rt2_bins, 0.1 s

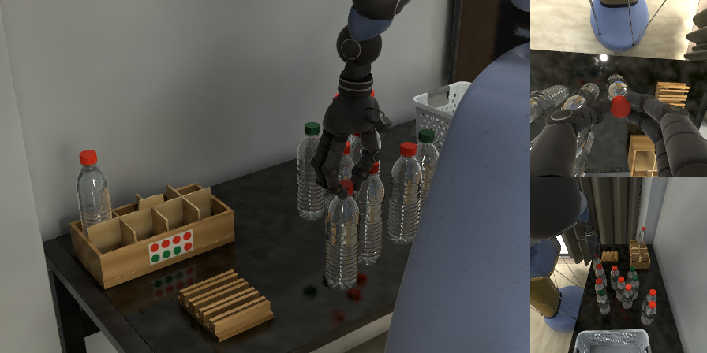R 470 -103 974, 1 6 -100, 14 99 6, 20, tips 0 -22 176, 15 21 177, -15 22 178. Camera -353 852 1643, 65 -60 -46, -68 -73 -2

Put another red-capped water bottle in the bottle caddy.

0 128 129 130 128 128 128 246 128 128 128 128 128 128 128 128 128
